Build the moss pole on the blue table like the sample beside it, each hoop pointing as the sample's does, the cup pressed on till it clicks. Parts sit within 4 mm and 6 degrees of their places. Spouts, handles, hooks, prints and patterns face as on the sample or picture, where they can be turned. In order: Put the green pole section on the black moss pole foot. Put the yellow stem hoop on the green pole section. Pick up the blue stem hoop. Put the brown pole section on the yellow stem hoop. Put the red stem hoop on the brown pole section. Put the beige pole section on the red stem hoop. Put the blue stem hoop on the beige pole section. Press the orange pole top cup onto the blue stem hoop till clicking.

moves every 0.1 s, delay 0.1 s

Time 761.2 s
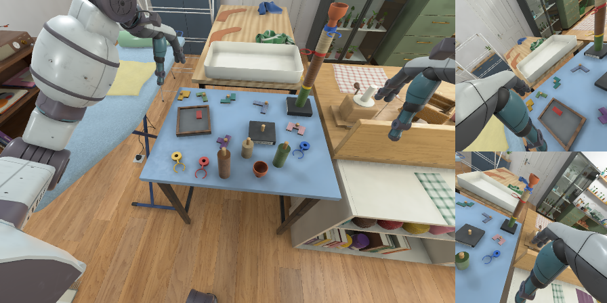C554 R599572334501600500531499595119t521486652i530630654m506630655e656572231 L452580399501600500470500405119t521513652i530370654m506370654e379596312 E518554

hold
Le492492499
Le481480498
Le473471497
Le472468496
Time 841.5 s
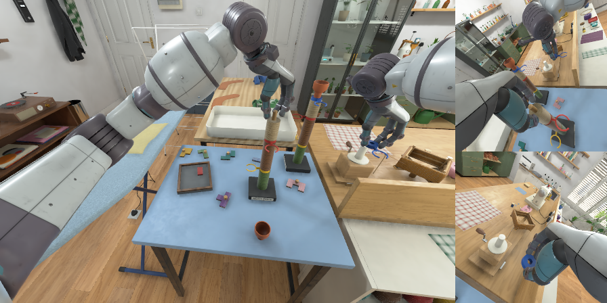C538 R627585379500600500600500502030t522532653i534583655m508581654e633506272 L537557383500600500415500447035t522468653i533409654m509415654e421563345 E518538

R462475502500481500500 L481470499500499500500t500512500i500493500m500489500
R460474501500480500500 L466477498t500510500i500493500m500491500e475488496
R458473502500480501500t503513497i498492498 L452487498500499500500i500496500e461494491
R457472502500479501500 L444498498500498500500i501500500
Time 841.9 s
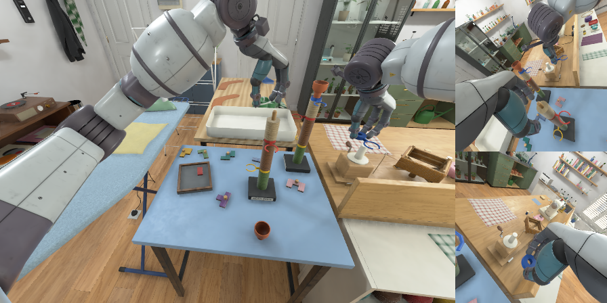C538 R611575380500600500596500529030t522532653i534583655m508581654e632500270 L526547382500600500416500446057t522480653i533402654m509404654e413558344 E518538

R459475502500479501500e496485496 L442511497499498500500i500501500
R460475502500480500500t501513497 L444519496499498500500
R460477502500480501500t501514497i499491498m500495499 L447526495499498500500
R459478502500480501500t501513497i499492498m500496499 L448530495
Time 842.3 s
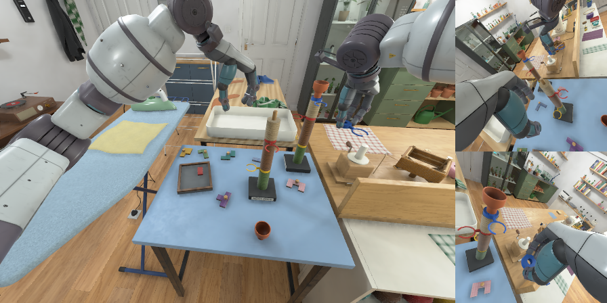C538 R596566381501600500585499552030t523532653i533584655m508581654e631495269 L506552381500600500417500444058t522481653i534402654m509403654e397562337 E518538

R460479502500480501500 L449531495500499501500
R459480501500480501500t501512497 L450531495499498501500
R459482501500480501500e494491501 L452529495
R459484501500479501500t501514497i499491498m500495498 L457527496499499500500
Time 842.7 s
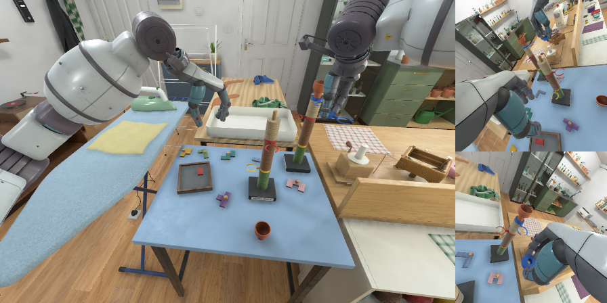C538 R580557381500600500567500574030t523532653i533584655m508581654e629492269 L485565379500600500419500442058t522481653i533402654m509403654e376567324 E518538

R458485502500479501500t501516496i499490498m500494498 L468520497500499500500
R458488502500480501500t501517496 L479513498
R459490502500480501500t501514497i499491498m500495498 L491506499
R460492501500480501500t501516496i499490497e493499507
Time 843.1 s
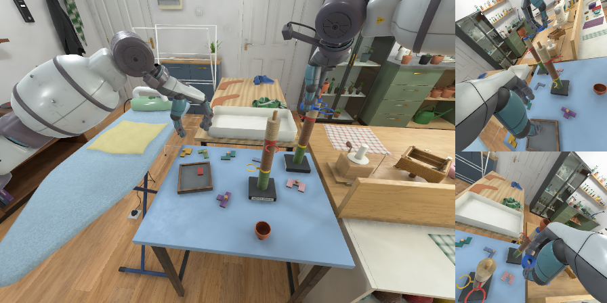C538 R563552382500600500543500590029t522533653i534583655m509581654e627490271 L473572378500600500419500441058t522481653i533402654m509403654e363567313 E518538

R460494501500480501500m500494498e492500508
R461497501500480501500t501517496e493502508 Le499497500
R466500501500480501500
R472501500501482501500
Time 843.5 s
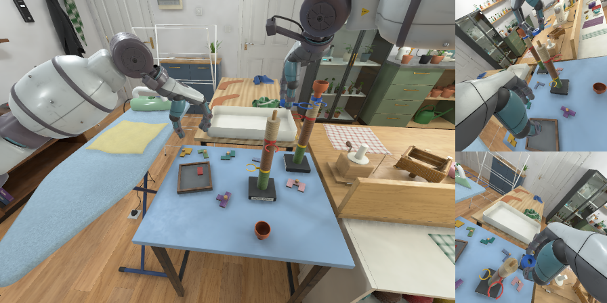C538 R545550383501600500513500599029t522532653i534583655m509581654e623491275 L473572378500600500419500441058t522481653i533402654m509403654e362566312 E518538

R484505500500488501500
R493506500500494501500
R499505501t501515496i498491498m500495498
R500504500t501512498i498493499m500497499
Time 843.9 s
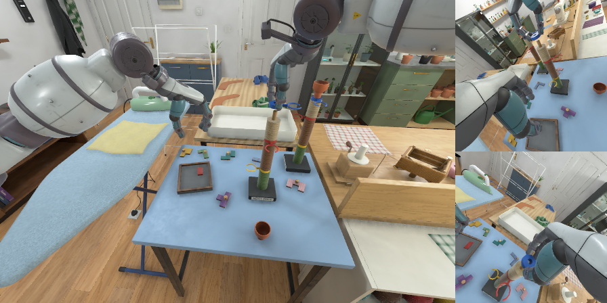C538 R540551383500600500501500600029t522532653i534583655m509581654e622493276 L473572378500600500419500441058t522481653i533402654m509403654e362566312 E518538

hold
Ri499492498
hold
hold
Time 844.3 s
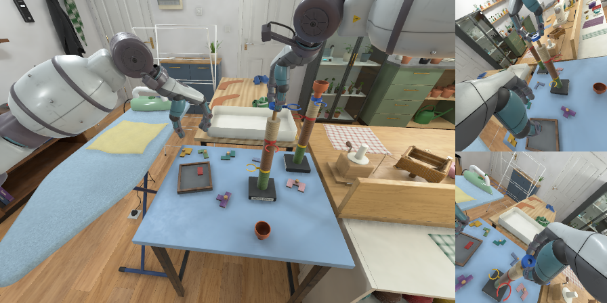C538 R540552383500600500501500600030t522532654i533583655m509581654e623494276 L473572378500600500419500441058t522481653i533402654m509403654e362566312 E518538

R502503500500498500500
R503506500501497500500
R503507500
R501506500500499500500
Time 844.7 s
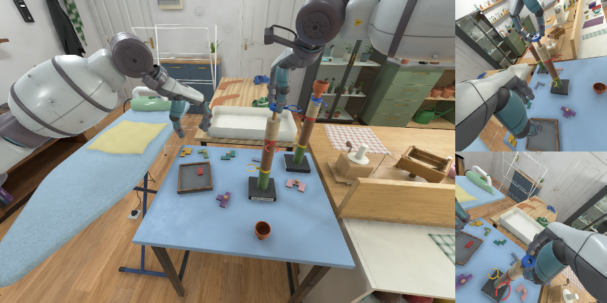C538 R541554383500600501499499600030t522532654i534583655m509581654e624495276 L473572378500600500419500441058t522481653i533402654m509403654e362566312 E518538

R500507500
R499510500
R500511500
R500511500 L500500500
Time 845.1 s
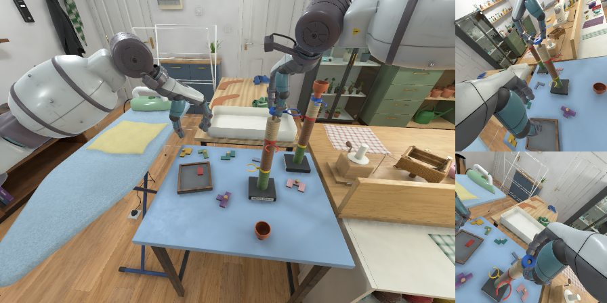C538 R541557383500600500498500600030t522532654i534583655m509581654e625497276 L473572378500600500419500441058t522481653i533402654m509403654e362566312 E518538

R500511500
R500511499
R500508500
R500506500t500509498i499495499m500497499
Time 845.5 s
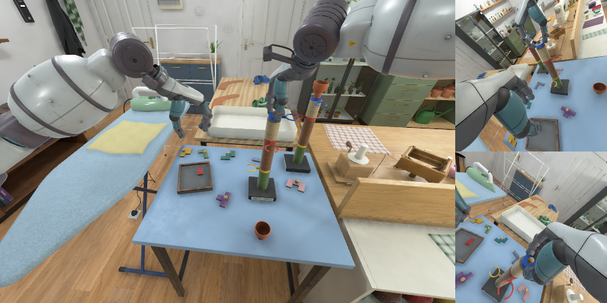C538 R541562383500600500498500600030t522532654i534583655m509581654e625499277 L473572378500600500419500441058t522481653i533402654m509403654e362566312 E518538

R500504500t500503500i500498500m500499500
Rt500499500i500501500m500501500
R500501500
Rt500499500i500501500m500501500
Ri500501500m500501500
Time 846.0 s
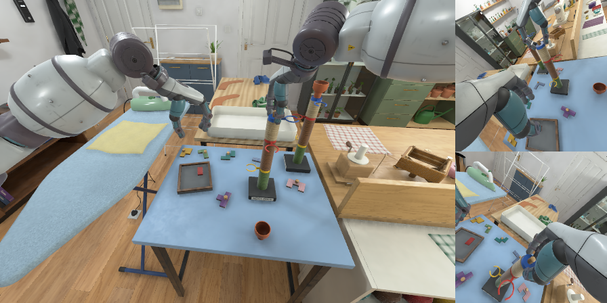C538 R541562383500600500498500600033t522530654i534585655m509582654e625499277 L473572378500600500419500441058t522481653i533402654m509403654e362566312 E518538

Rt500497500i500503500m500503500
Rt500495500i500505500m500506500
Rt500496500
Rt500499499i500502499
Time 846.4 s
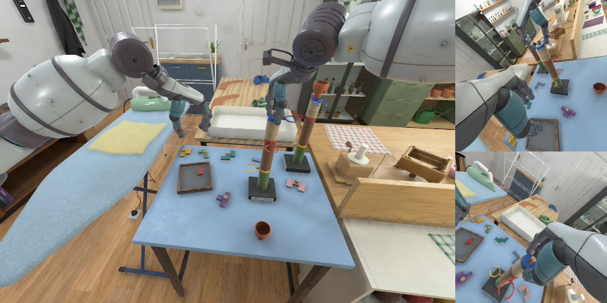C538 R541563383500600500498500600041t522527654i534589655m509587654e625499277 L473572378500600500419500441058t522481653i533402654m509403654e362566312 E518538

R500498500t500501499i500499499
R500492500t500498500i500502500m500503500e499494498
R500483500t500494500i500506500m500507500e497489497
R499469498500502500500t500490500i500509500m500510500
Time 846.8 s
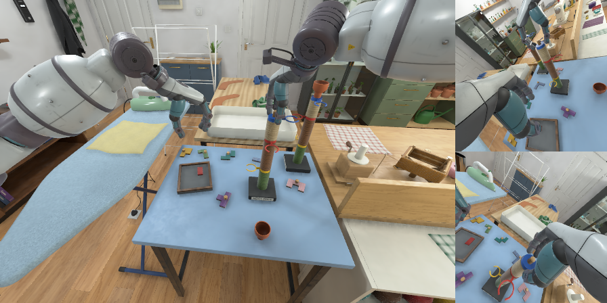C538 R541561383500600500498500600044t522526653i534590655m509590654e624497276 L473572378500600500419500441058t522481653i533402654m509403654e362566312 E518538

R499461494499505500500t500491500i500508500m500509500
R500462487500508500500m500505500
R501476478500510500500
R504495466500510500500i500501500e507484482
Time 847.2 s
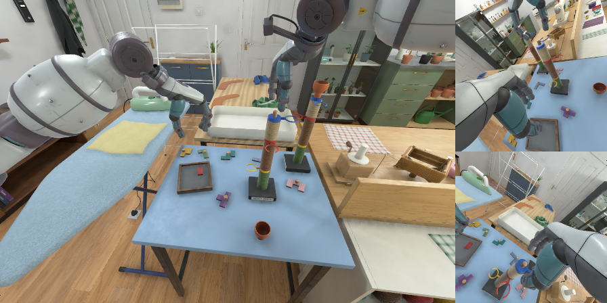C538 R541548380500600500504500600063t521517653i534599655m509600655e623491274 L473572378500600500419500441058t522481653i533402654m509403654e362566312 E518538

R506510457499510499500
R507524453499510499500
R506533453500508500500
R505541455499507500500
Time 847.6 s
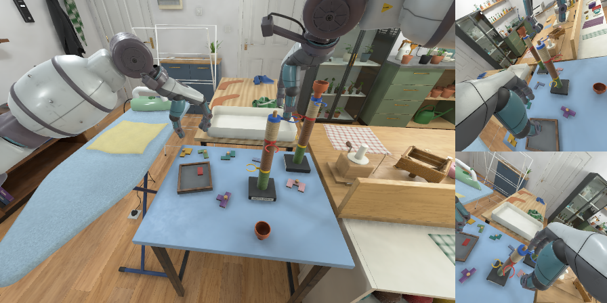C538 R543552362500600501520499598064t521516653i534600655m509600655e630488265 L473572378500600500419500441058t522481653i533402654m509403654e362566312 E518538

R504544458499506500500e513510491
R502546462499506500500e508510496
R500548464499506500500
R498551467499505499500
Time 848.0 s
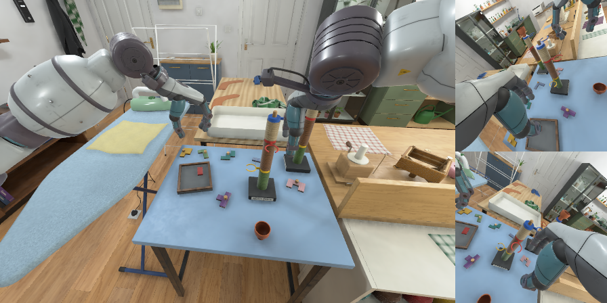C538 R544570346499600501529499596064t521516653i534600655m509600655e634493263 L473572378500600500419500441058t522481653i533402654m509403654e362566312 E518538

R497552471499505499500
R496555474499505500500e497523517
R494556478500505500500e494524521
R491557481500504500500e491527525
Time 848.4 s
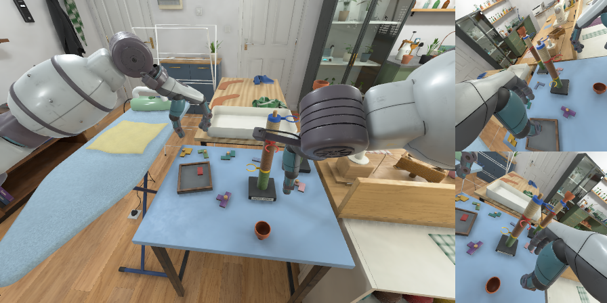C538 R543591334500600500536500593064t521516653i534600655m509600655e634502269 L473572378500600500419500441058t522481653i533402654m509403654e362566312 E518538

R489557485499504500500e488531528
R486558490499504500500e483536532
R485557494500505500500e480539533
R483554499500505500500e478538532 Le500499500
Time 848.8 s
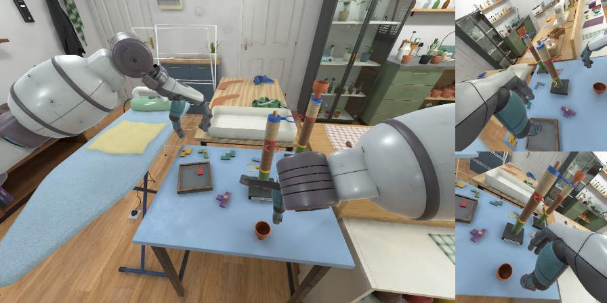C538 R538614329500600500541500591064t521516653i534600655m509600655e628516281 L473572378500600500419500441058t522481653i533402654m509403654e362566312 E518538

R484548503500504500500
R487535504500503500500
R491521504501502500500
R496509502
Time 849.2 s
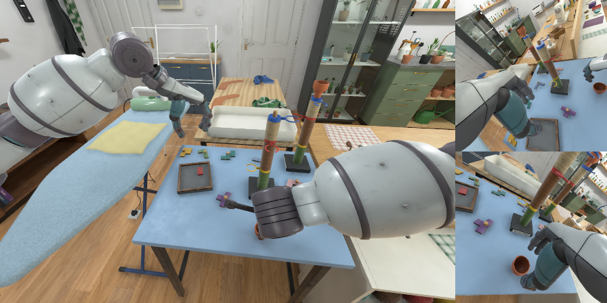C538 R533632330500600499546500589064t521516653i534600655m509600655e621528290 L473572378500600500419500441058t522481653i533402654m509403654e362566312 E518538

R499503500500501500500
hold
hold
Rt500501500
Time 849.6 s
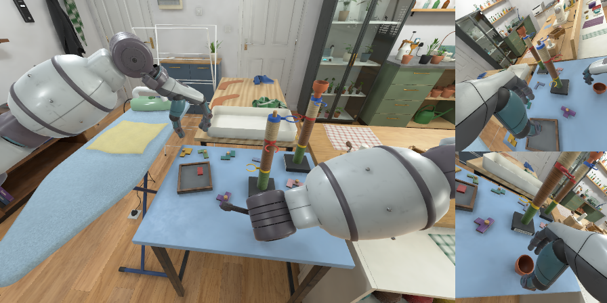C538 R532633330500600500547500588064t521516653i534600655m509600655e620529290 L473572378500600500419500441058t522481653i533402654m509403654e362566312 E518538

R501504501t500502500i500499500m500499500
R501509501t500506500i500497500m500497500
R501516500t500501500i500499500m500499500
R501520500t500505500i500497500m500497500
R501518500t500499500i499500500m501500500
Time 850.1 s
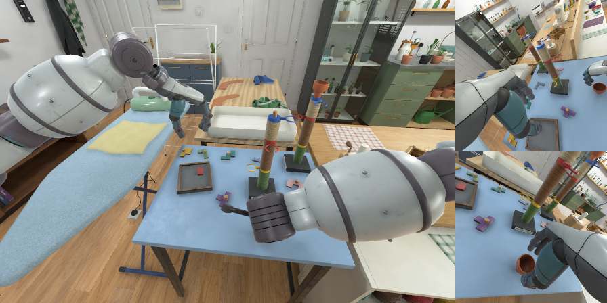C538 R532637330500600500547500588059t522519653i534598655m509598655e620531291 L473572378500600500419500441058t522481653i533402654m509403654e362566312 E518538

R500512500t500501500i500498500m500498500
R499507500t500503500i500496500m500496500
Rt500504500i500495500m500495500
R500501500t500505500i500495500m500495500
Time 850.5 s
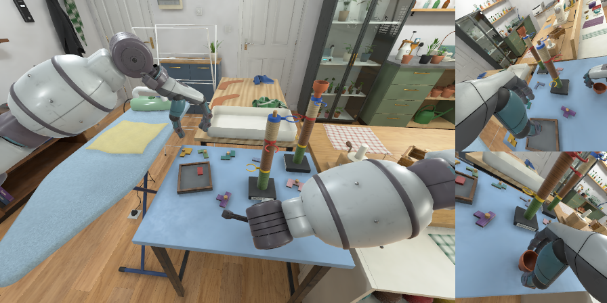C538 R532642330500600500547500588053t522521653i534595655m509595655e619535292 L473572378500600500419500441058t522481653i533402654m509403654e362566312 E518538

Rt500504500i500495500m500495500
Rt500499500i500499500m500495500
Rm500495500
Rt500511498i500495499m500497499
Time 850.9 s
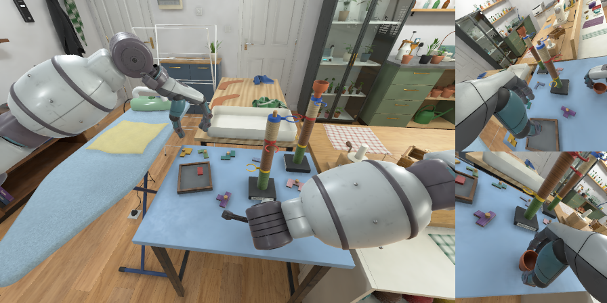C538 R532642330500600500547500588048t522522654i534592655m509590655e619535292 L473572378500600500419500441058t522481653i533402654m509403654e362566312 E518538

Rt501523495i499490498m499493497
Rt502531493i499486498m499489496
R500497500t502528493i498486497m499488496
R501491500t503528493i498485497m500487496
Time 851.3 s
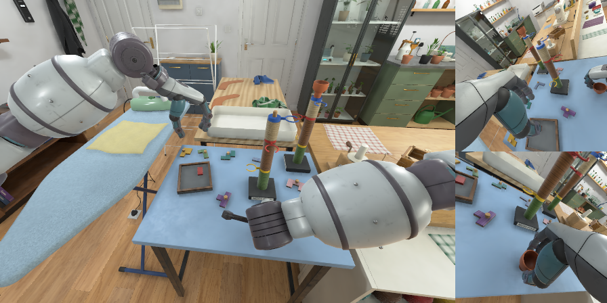C538 R532642330500600500547500588044t521526653i534591655m509589654e619535292 L473572378500600500419500441058t522481653i533402654m509403654e362566312 E518538

R502480501i498484497e504483496
R502466504e504473494
R503453507e507464490
R504446508
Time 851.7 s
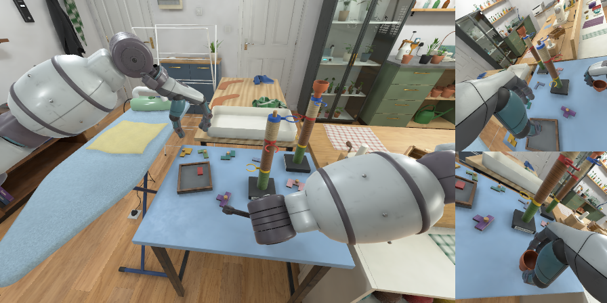C538 R533635331500600500547500588044t521526653i533591655m509589654e620529290 L473572378500600500419500441058t522481653i533402654m509403654e362566312 E518538

R505444509
R505444510
R506444511e507462482
R506444512
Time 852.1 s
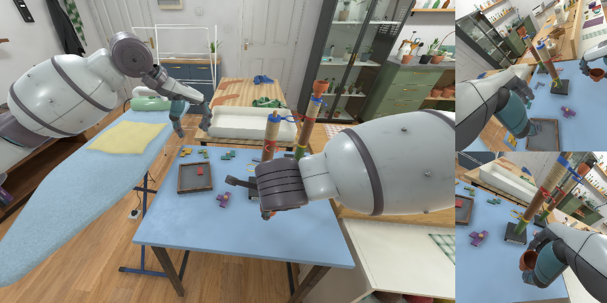C538 R535613334500600500547500588044t521526653i533591655m509589654e624515284 L473572378500600500419500441058t522481653i533402654m509403654e362566312 E518538

R506444513
R506445514
R506446515e503471483
R506446517e501472484
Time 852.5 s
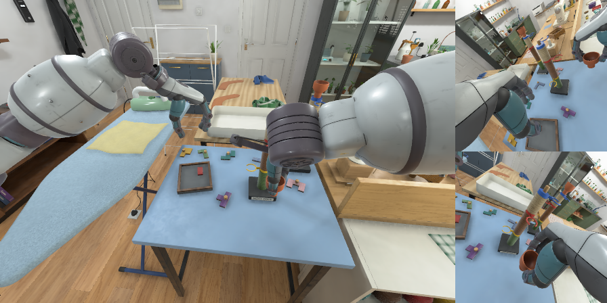C538 R537590339500600500547500588044t521526653i533591655m509589654e627501277 L473572378500600500419500441058t522481653i533402654m509403654e362566312 E518538

R505446519e499475486
R505448522e497478489
R505449527
R505452530
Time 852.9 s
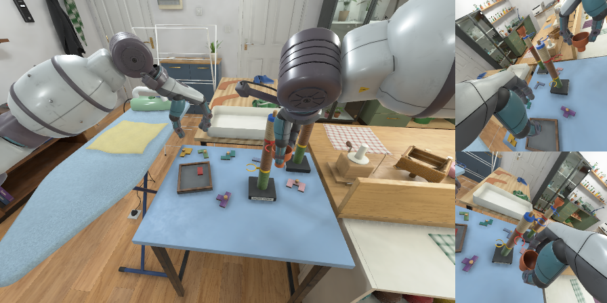C538 R540566348500600500547500588044t521526653i533591655m509589654e626489270 L473572378500600500419500441058t522481653i533402654m509403654e362566312 E518538

R504456535
R502460540
R501466546e481490512
R500475550e478494517
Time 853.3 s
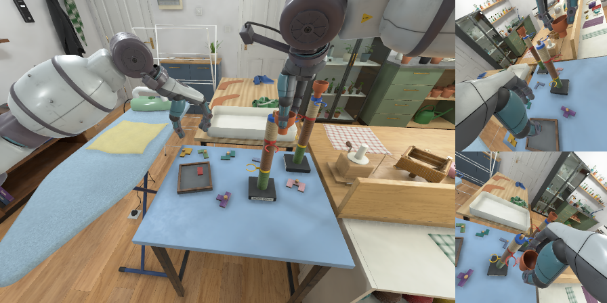C538 R541548363500600499547501588044t521526653i533591655m509589654e621485273 L473572378500600500419500441058t522481653i533402654m509403654e362566312 E518538

R499485548e479499519
R498495541e482505519
R499502529e487505514
R500505515
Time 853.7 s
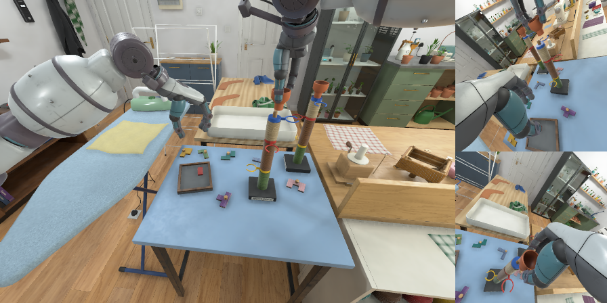C538 R541542380500600499547501588044t521526653i533591655m509589654e613486280 L473572378500600500419500441058t522481653i533402654m509403654e362566312 E518538

R500506505
R500505500
R500504499
hold
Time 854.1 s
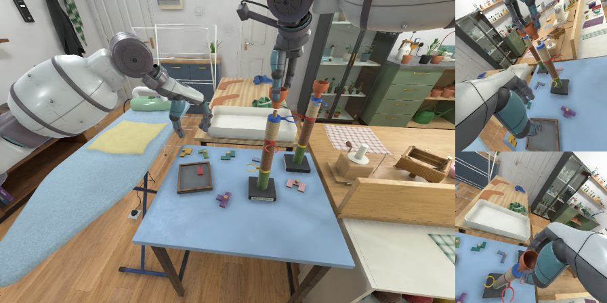C538 R541544383500600500547500588044t521526653i533591655m509589654e612487281 L473572378500600500419500441058t522481653i533402654m509403654e362566312 E518538

hold
hold
hold
R501502499502500501500
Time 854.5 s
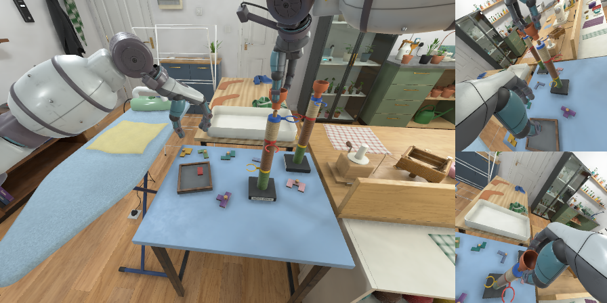C538 R541545383500600500547500588044t521526653i533591655m509589654e613487281 L473572378500600500419500441058t522481653i533402654m509403654e362566312 E518538

R502504498503500502500
R502506498
R501506499
R499508500
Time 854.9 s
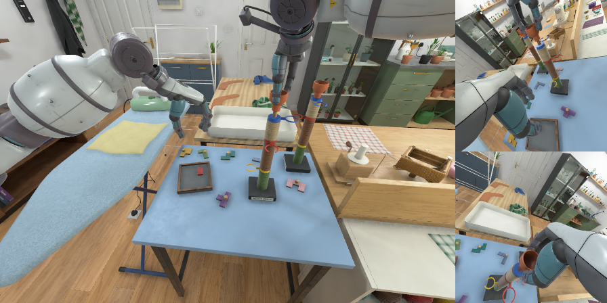C538 R541547383498600503547499588044t521526653i533591655m509589654e615488280 L473572378500600500419500441058t522481653i533402654m509403654e362566312 E518538

R499511501
R499513501
R500513501
R500512501
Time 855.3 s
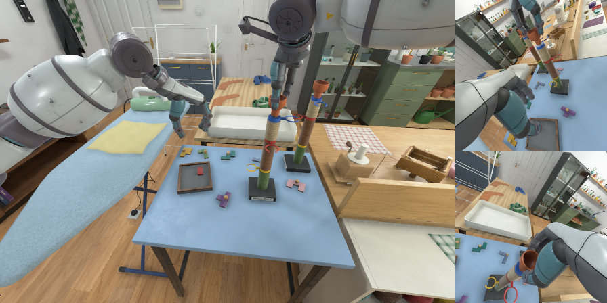C538 R541551383498600503547499588044t521526653i533591655m509589654e615489281 L473572378500600500419500441058t522481653i533402654m509403654e362566312 E518538

R500512501
R500513500
R500513501
hold
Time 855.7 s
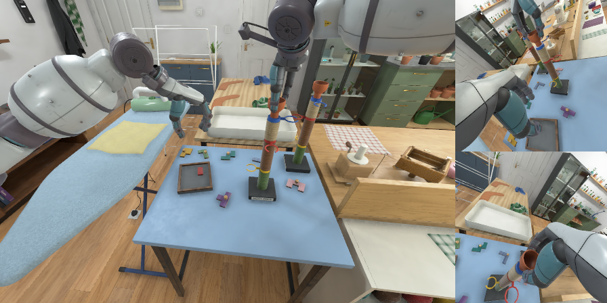C538 R541552383498600503547498588043t521526653i533591655m509589654e616491282 L473572378500600500419500441058t522481653i533402654m509403654e362567313 E518538

hold
hold
R501512500
R500511500
R500508500
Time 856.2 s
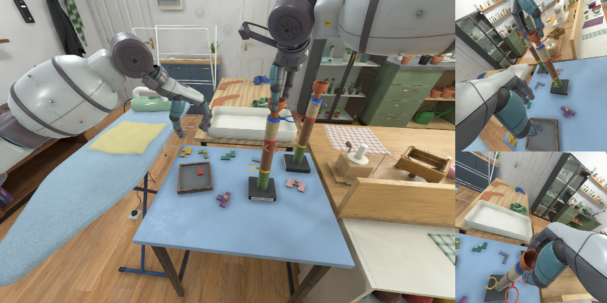C538 R541552383498600503547498588043t521526653i533591655m509589654e616491282 L473572378500600500419500441058t522481653i533402654m509403654e362566312 E518538

R500504500t502521496i499489498m500490498
R500502500t500507499i500496499m500497499
R500502500t500499500i500501500m500500499
R500501500m500501500
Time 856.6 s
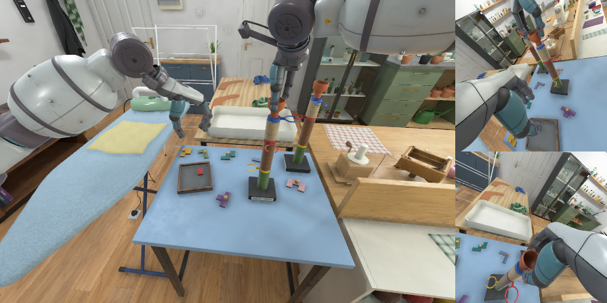C538 R541552383498600503547498588045t521525653i534591655m509590654e615490281 L473572378500600500419500441058t522481653i533402654m509403654e362566312 E518538

Ri500501500
Rt500500499i500501500m500501500
R500500500t500498500i500503500m500503500
R500496501499500499500t500493500i500507500m500507500
R500489501497500498500t500490501i500509500m500511501
R499481499t500489501i500510500m500511501
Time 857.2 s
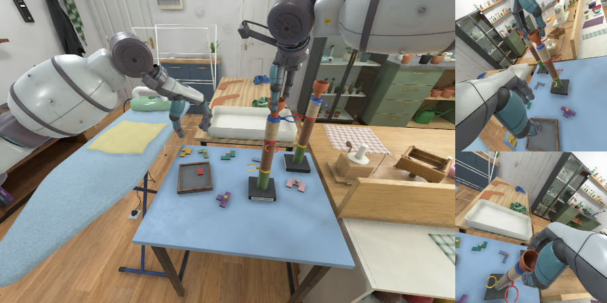C538 R541551383499600502547499588057t521520653i534597655m509596654e614489281 L473572378500600500419500441058t522481653i533402654m509403654e362566312 E518538

R499477496t500489500i500509500m500511500e496485494
R500476486t500490500i500510500m500510500e502484488
R499476474t500492500i500508500m500508500
R499477463t500495500m500505500
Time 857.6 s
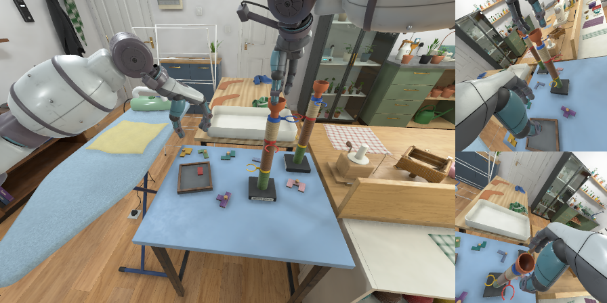C538 R541542379500600500547500588083t521506653i534610655m509610655e615484277 L473572378500600500419500441058t522481653i533402654m509403654e362566312 E518538

R499477457
R499480457
R499485461
R499490472
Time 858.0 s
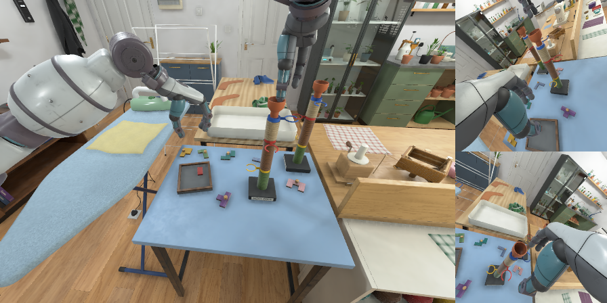C538 R540533363500600501547499588090t521503653i534613655m509613655e620479269 L473572378500600500419500441058t522481653i533402654m509403654e362566312 E518538

R500495483e507501494
R500499493e504504499
R500500498
hold
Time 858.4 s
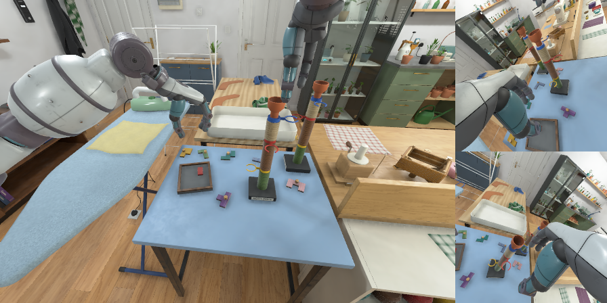C538 R540531356500600501547500588090t521503653i534613655m509613655e622479267 L473572378500600500419500441058t522481653i533402654m509403654e362566312 E518538

hold
hold
hold
hold
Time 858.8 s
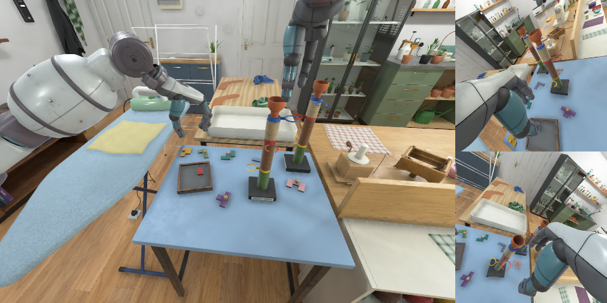C538 R540531356500600500547500588090t521503653i534613655m509613655e622479267 L473572378500600500419500441058t522481653i533402654m509403654e362566312 E518538

hold
hold
hold
hold
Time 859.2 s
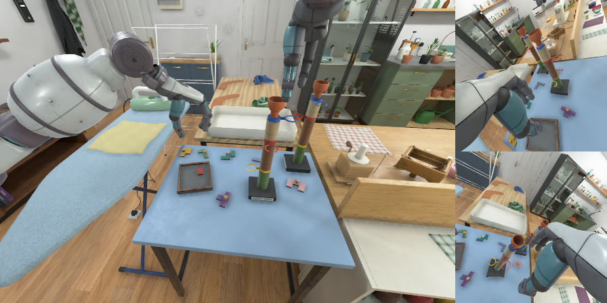C538 R540531356500600500547500588090t521503653i534613655m509613655e622479267 L473572378500600500419500441058t522481653i533402654m509403654e362566312 E518538

hold
hold
hold
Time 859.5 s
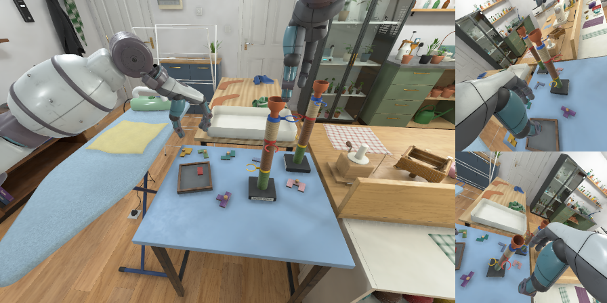C538 R540531356500600500547500588090t521503653i534613655m509613655e622479267 L473572378500600500419500441058t522481653i533402654m509403654e362566312 E518538

hold
hold
hold
hold
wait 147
done
